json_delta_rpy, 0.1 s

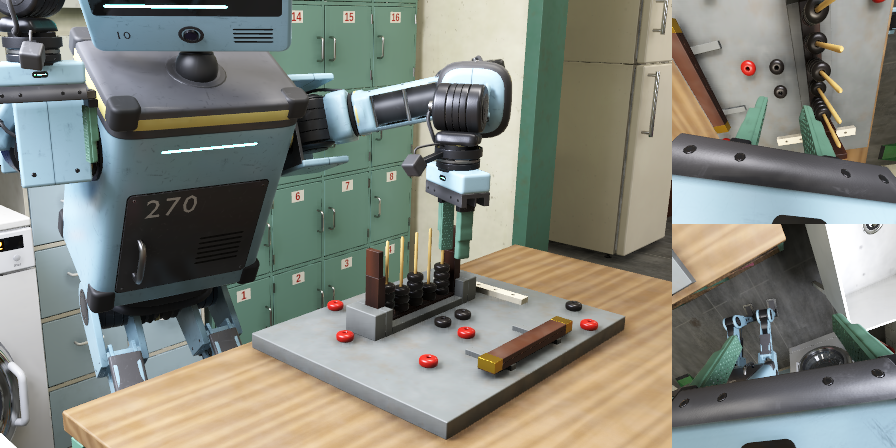R 314 -296 300, 0 0 -100, 0 -100 0, 110. L 509 240 144, 0 0 -100, -98 22 0, 40. Base. Camera 1325 -510 476, -81 53 -26, 55 84 1

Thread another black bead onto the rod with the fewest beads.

{"left": {"position": {"x": 2.2, "y": 5.3, "z": -21.6}, "rotation": {"roll": 0.0, "pitch": 0.1, "yaw": -1.3}}}
